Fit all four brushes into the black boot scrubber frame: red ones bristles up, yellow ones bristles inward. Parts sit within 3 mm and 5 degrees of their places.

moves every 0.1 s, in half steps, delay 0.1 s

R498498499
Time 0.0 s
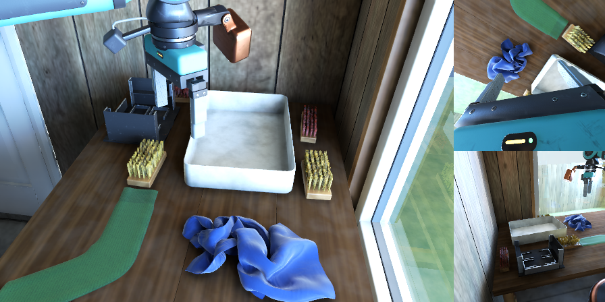C536 R481581381500600500441500581110

B499503500
B497512500
B494525500
B491538499
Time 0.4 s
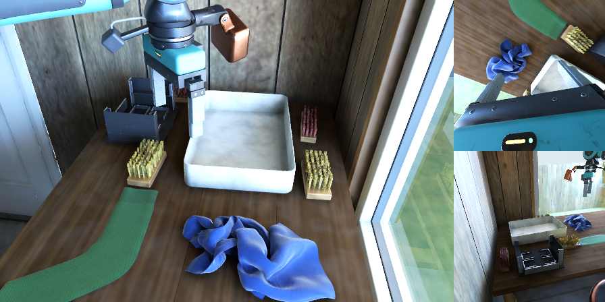C536 R479581383500600500441500581110

B489549499
B487557499
B485562499
B484565499
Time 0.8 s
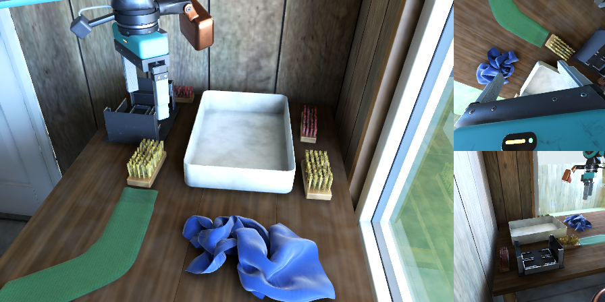C536 R463581397500600500441500581110

B484565499
B485563500
B487558500
B488551499
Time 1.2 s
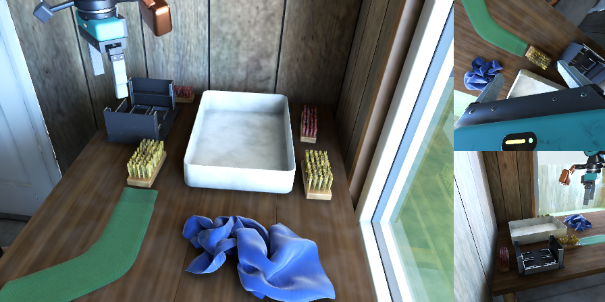C536 R442581415500600500441500581110

B490541499
B493529500
B496516500
hold
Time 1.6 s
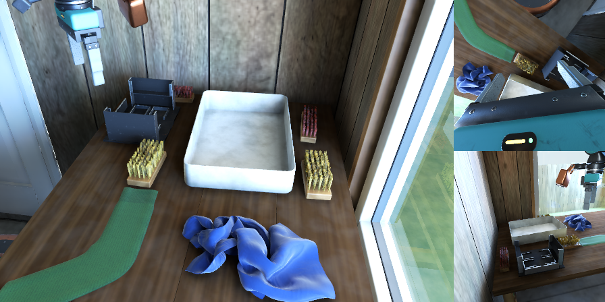C536 R430581425500600500441500581110

hold
hold
hold
hold
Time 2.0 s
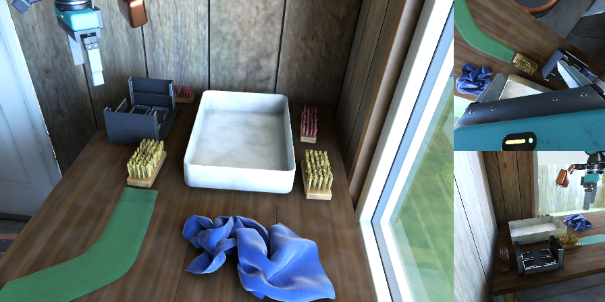C536 R430581425500600500441500581110

R538510512504494498497
R578522523505488496493
R615534534508482495500
R624538535508480495496
R626538536509480494500
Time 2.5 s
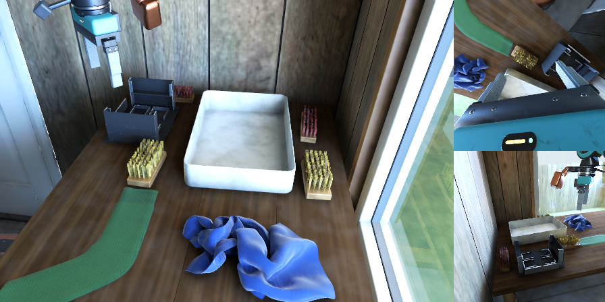C536 R441584428501600502437499578103

R626538536509478494496
R627536539509478494500
R627536539509478494497
R627536539510480492500
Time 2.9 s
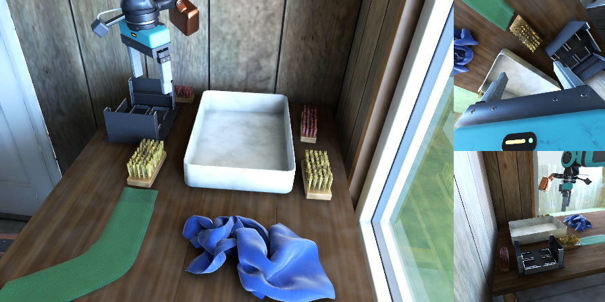C536 R463591435504600508427497568095

R626538536510480492496
R626538536510480492500
R625538538509480494496
R627536539509480494500
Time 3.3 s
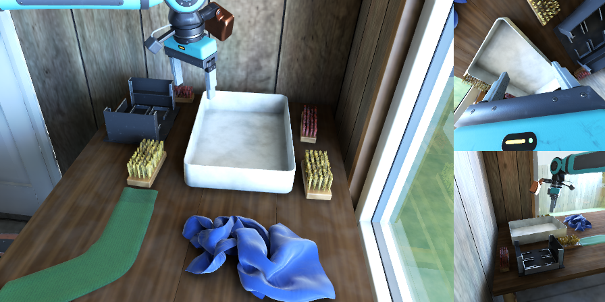C536 R486598442506599514419497559088

R626536541509480494496
R627536539509480494500
R624536540509480494496
R625536538510480492500
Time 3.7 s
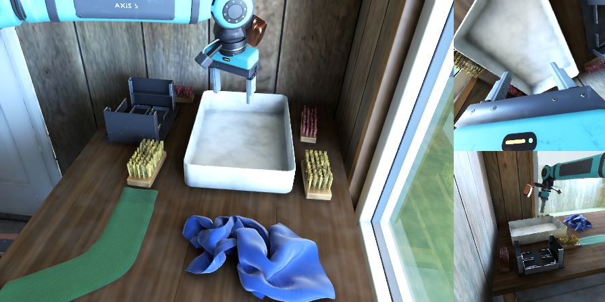C536 R508605449507598520412496548080

R624536540510480492497
R625536538510480492500
R626536541509480494496
R625536538509478494500
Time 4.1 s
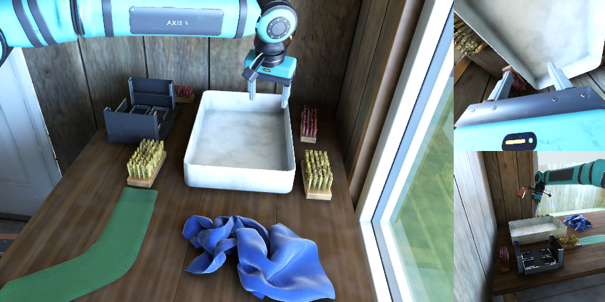C536 R531611456508596526407498536073

R623538541509480494497
R612546544509482494500
R596554550508484495500
R566556549
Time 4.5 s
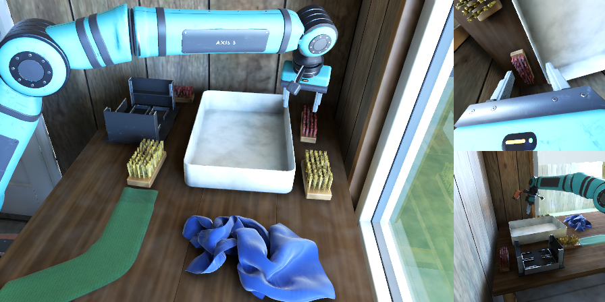C536 R553619463507595532403499525066

R536550544
R513534529
R502518515501500498500
R499506506
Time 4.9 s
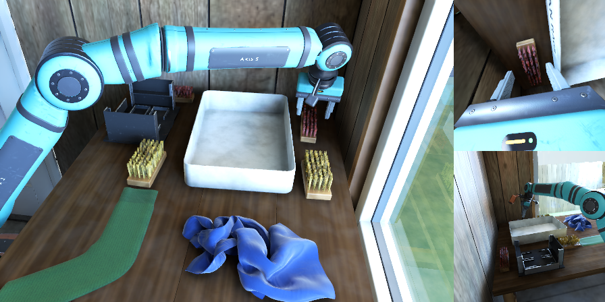C536 R562628471506594534402499520066

hold
hold
hold
hold
hold
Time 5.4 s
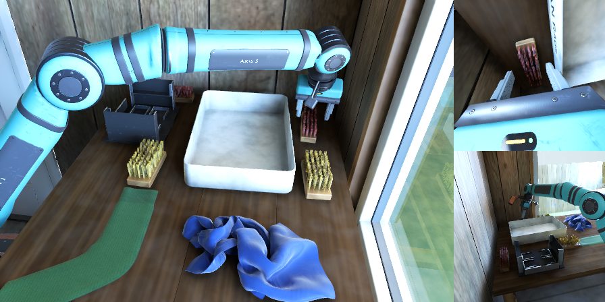C536 R562630472507594534402500520066

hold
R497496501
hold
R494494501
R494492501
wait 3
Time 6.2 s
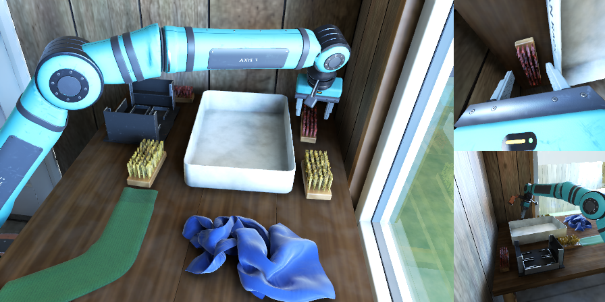C536 R562629472507594534402500520066

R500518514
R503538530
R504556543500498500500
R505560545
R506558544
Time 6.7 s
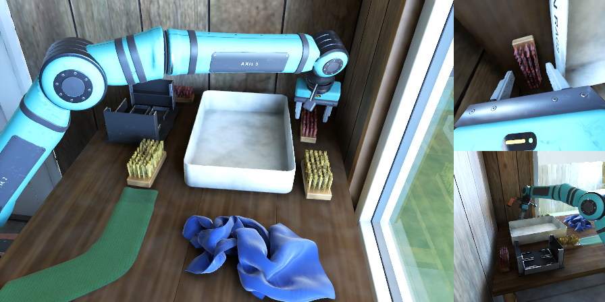C536 R563634476507594534402500520066

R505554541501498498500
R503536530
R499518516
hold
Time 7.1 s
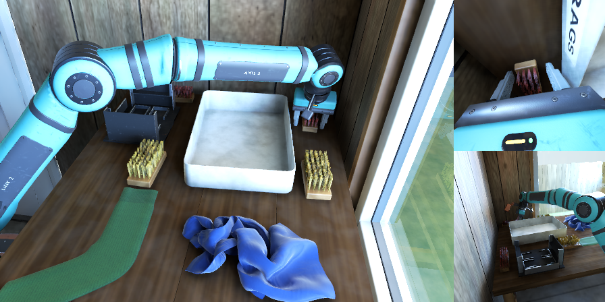C536 R564645483506594535402500518066

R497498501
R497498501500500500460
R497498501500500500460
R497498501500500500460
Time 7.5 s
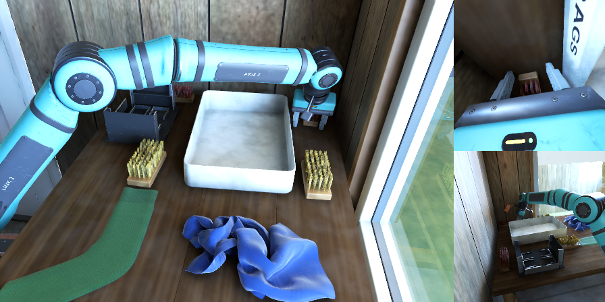C536 R564645483507593535402500518060

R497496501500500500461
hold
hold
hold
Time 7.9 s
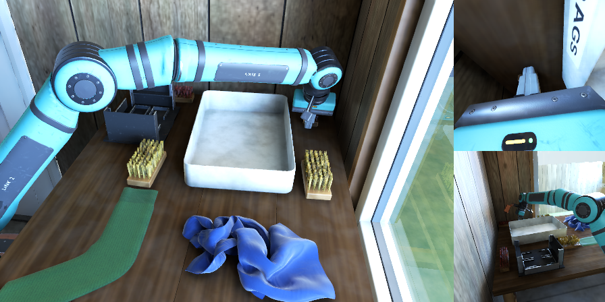C536 R564645484506594535402500518000

hold
R498472499498500499524
R498448499498500499540
R499426502500500500540
R500424504500502500539
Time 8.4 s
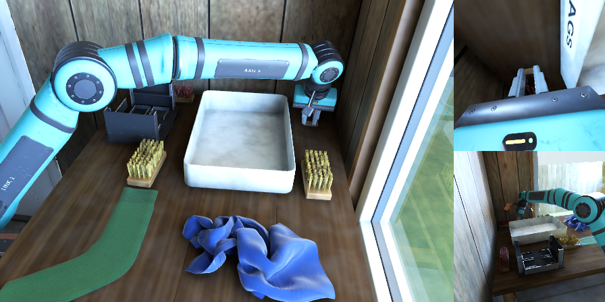C536 R564640483507594534402500518029

R504438519
R509454531
R509472531500502500500
R504484519
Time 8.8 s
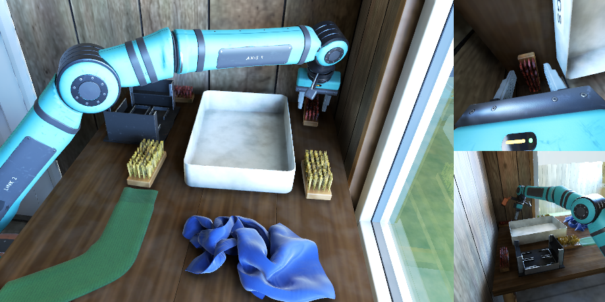C536 R565631487507594534402500519057

R499490509
hold
R498496503
hold
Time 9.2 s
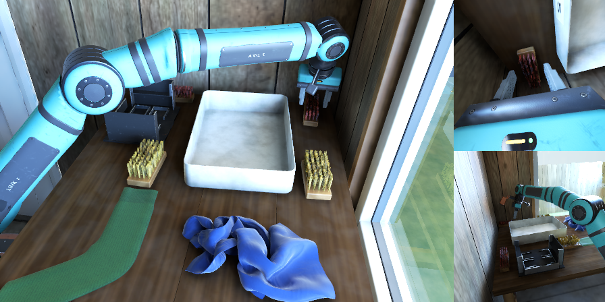C536 R566629488507594534402500520057

hold
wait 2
R501504513507500497500
R506514525515500495500
R511528542519498496500
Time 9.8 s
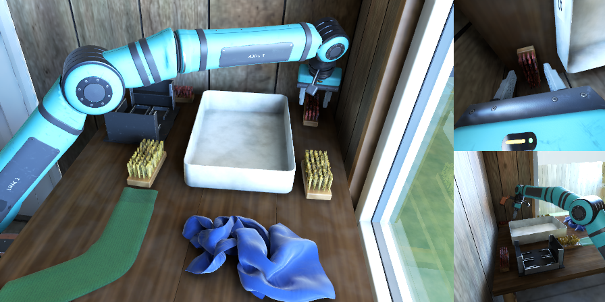C536 R566630490508593536402500520057

R513540551519498496500
R510544551514500497500
R507540542
R502522527
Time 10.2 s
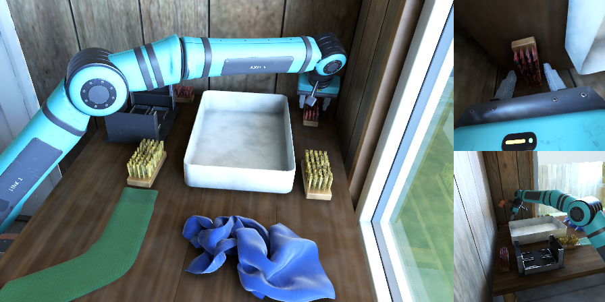C536 R569637498509589545402500519057

R500512514
hold
hold
R497498501500500500460
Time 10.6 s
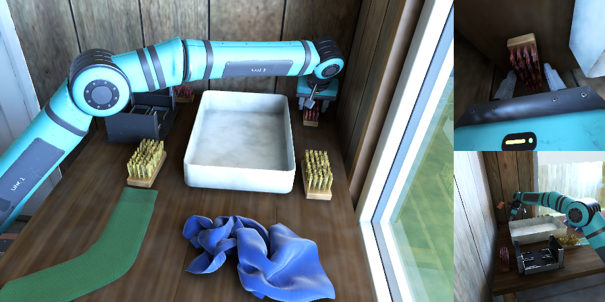C536 R569640501510588546402501520057

R497498501500500500460
R497498501500500500460
R497496501500500500490
R497496501500500500490
R497496501500500500490
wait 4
R497468501
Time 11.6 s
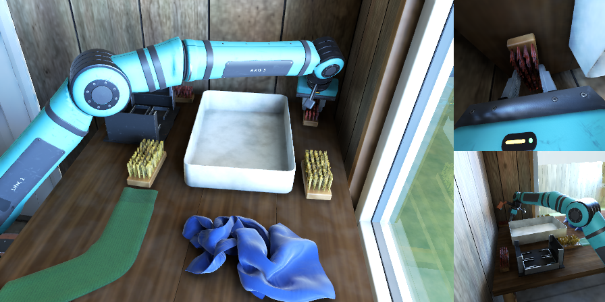C536 R569640501510588546402500520037

R494436499
R483400497
R467384493500498500500
R438388490
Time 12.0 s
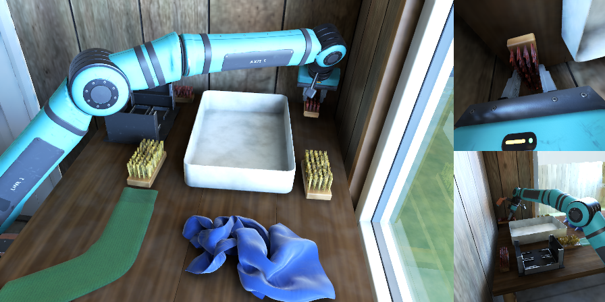C536 R568629500509588546402500520037

R412406485498498499500
R387434481498498499500
R374460478497496501500
R368478477
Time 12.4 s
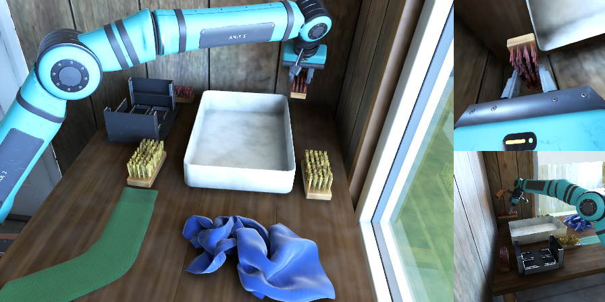C536 R553614498509589545402501519037

R368486477
R366486477497498501500
R366486477
R366486477497496501500
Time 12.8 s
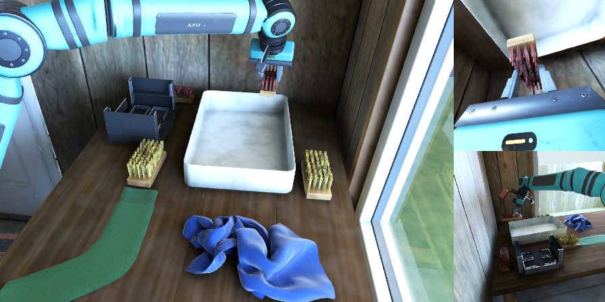C536 R530612493508589544401501517037

R367488476
R367488476499496502500
R366488477
R366486477497496501500
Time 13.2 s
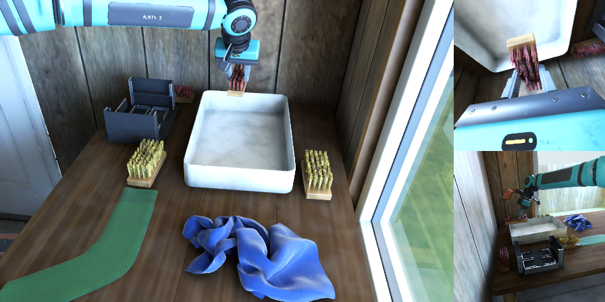C536 R507611489507590544401501515037

R367486476
R367486476497498501500
R367488476499498502500
R366488477499496502500
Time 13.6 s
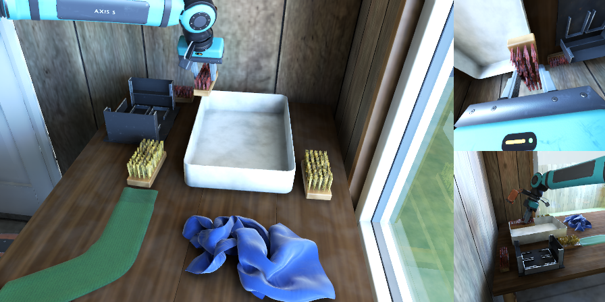C536 R484609485507590543401501514037

R367488476497496501500
R368488477
R376490476497498501500
R395498479499498502500
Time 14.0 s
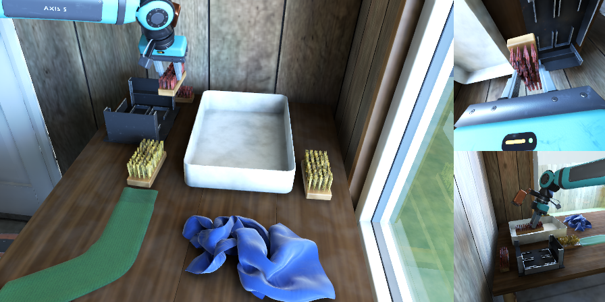C536 R461607481506591542401501512037

R421506486
R453510492
R479510496
hold
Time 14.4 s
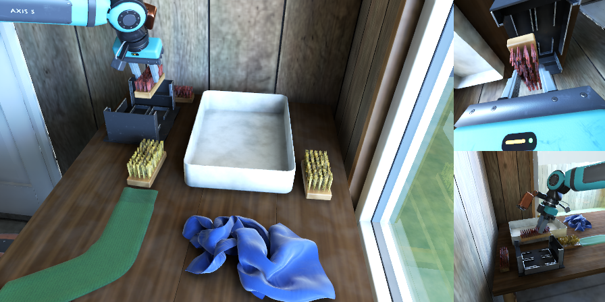C536 R448609478505591541401500511037

hold
hold
hold
hold
R498498499
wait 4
R499498497
hold
hold
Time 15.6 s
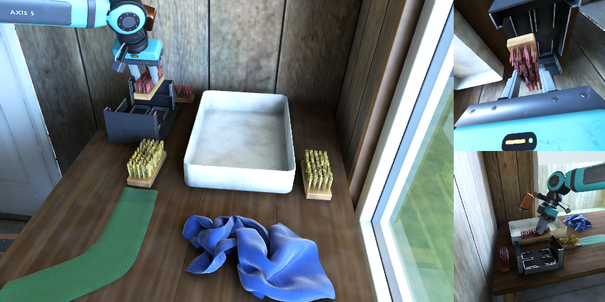C536 R448610478505591541401500511037

hold
R498522499
R501550498
R501582498499502502500
R501596498
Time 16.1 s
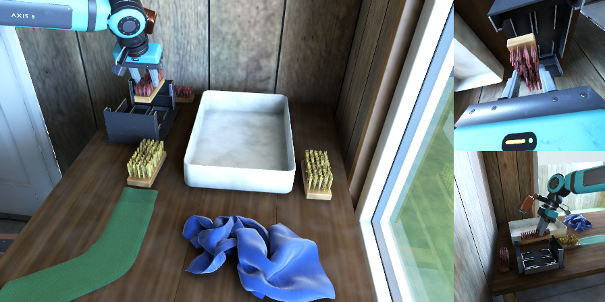C536 R448613478505591541401500511037

R498594499
R498582499
R497560498
R498540499
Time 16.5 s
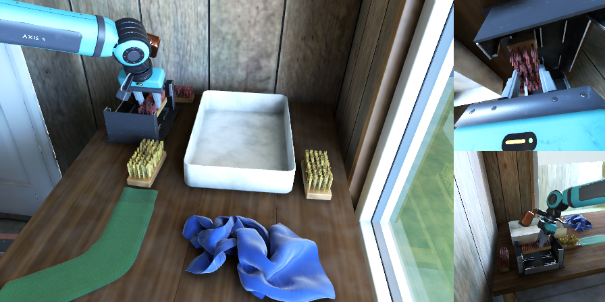C536 R448630478504591541401499512037

R498520503
R500508507501500498500
R499506506504500498500
R498508499507500500500
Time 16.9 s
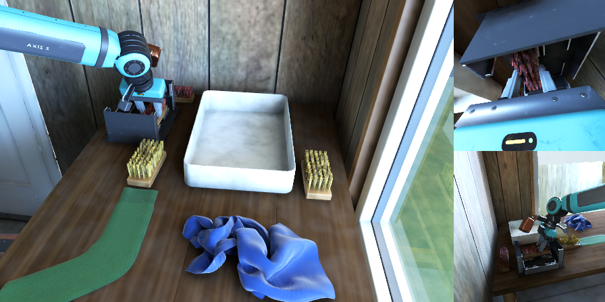C536 R448635479505591541401500512037

R498512496510500499500
R499514494510500499500
R499508494
R498504496
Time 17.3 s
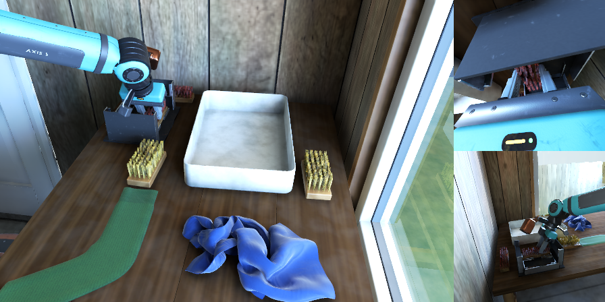C536 R448638479505589545401499512037

hold
hold
R498498499500500500500
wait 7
R498498499500500500510
R498498499500500500506
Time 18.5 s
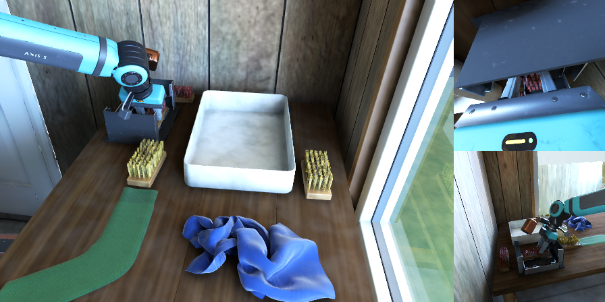C536 R448638478505588547401500512037

hold
hold
R498492499
R499468494
R500440493500498500500
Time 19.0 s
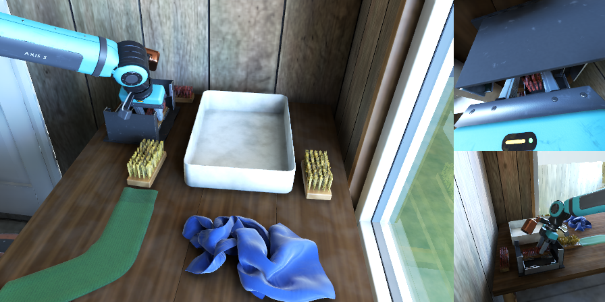C536 R448638478505588546401500512043

R504420500499488497500
R512420515499478497500
R521444530499468494500
R525468539499460494500
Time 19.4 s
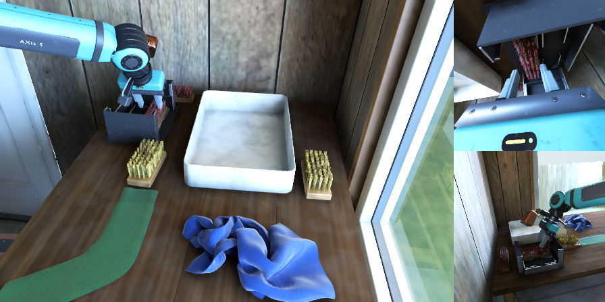C536 R449627478504588547400501506043

R527484543499456494500
R528488546499454494503
R529488544501454494500
R529488544501454494500
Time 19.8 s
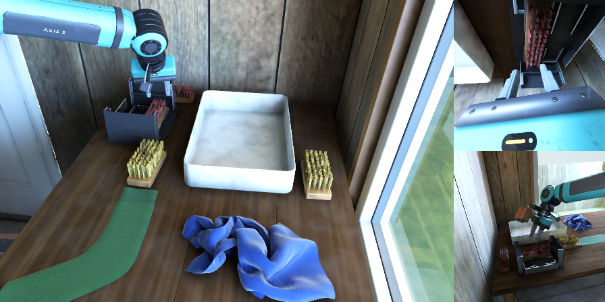C536 R454622486495589545402504481044

R527488543500454493500
R529490544499454494500
R527488543499454494500
R530490542499454494500
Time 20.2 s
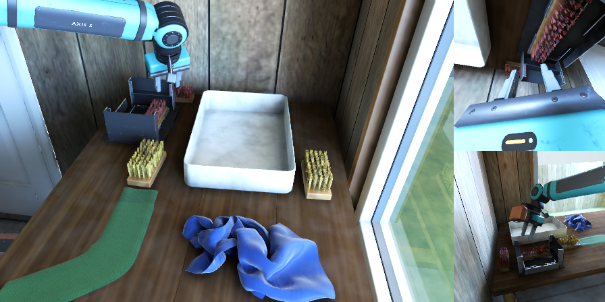C536 R459621494486589542411508454046

R528488541500454493500
R528488541500454493500
R527488543499454494500
R529490544499454494503
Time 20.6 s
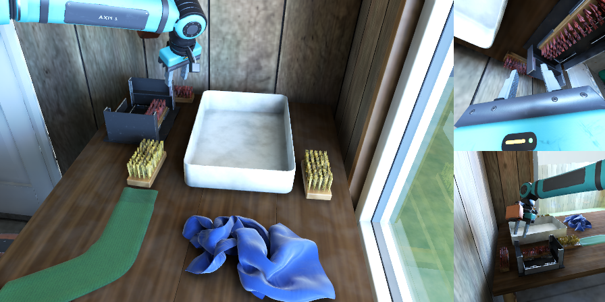C536 R464619501478590537428511431046

R530490542499454494500
R531488541500454493500
R529488540500454493500
R530488542500454493500
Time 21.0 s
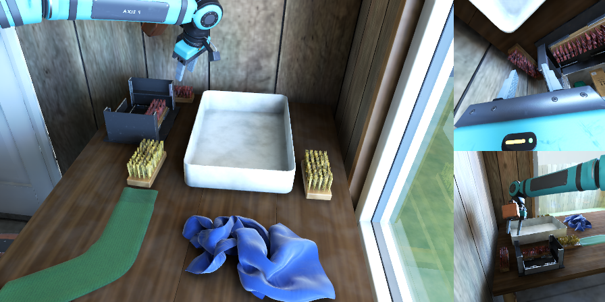C536 R470617509472592529451512414049

R528492541499454494500
R523498543499456494500
R500528542500462496500
R476552539500470496500
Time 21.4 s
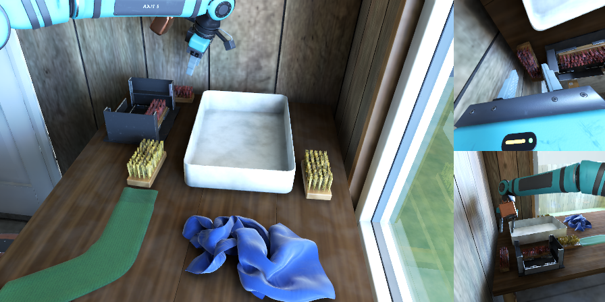C536 R475616516469593520477513404049

R460562527
R462554516
R472536506
R485518502500500500500
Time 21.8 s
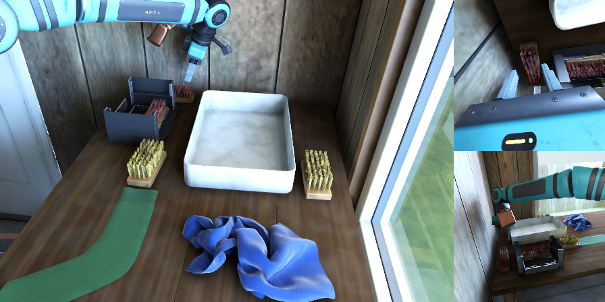C536 R470626522468593516491514401049

R493506500
hold
R498498499
hold
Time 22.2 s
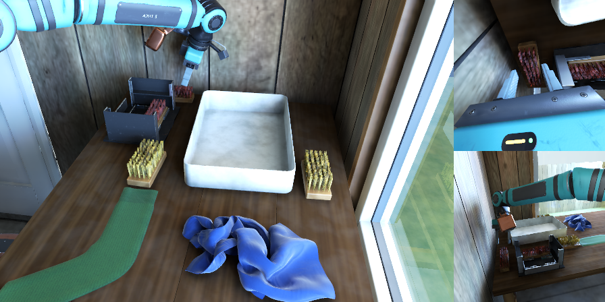C536 R469629522468593516491514401049

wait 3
R476492504490500501506
R454488509482498503509
R438492513477498502500
R441502511480498502500
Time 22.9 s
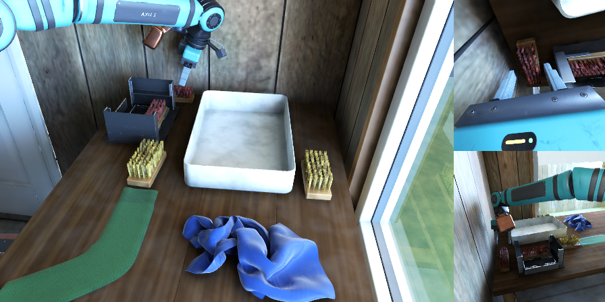C536 R465628523467594511491509401058

R458508507
R477508502
R490504501
hold
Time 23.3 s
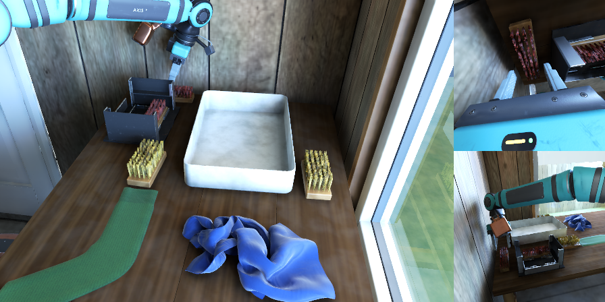C536 R457629525467594503492500400058

hold
R499498497
hold
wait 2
R484520499
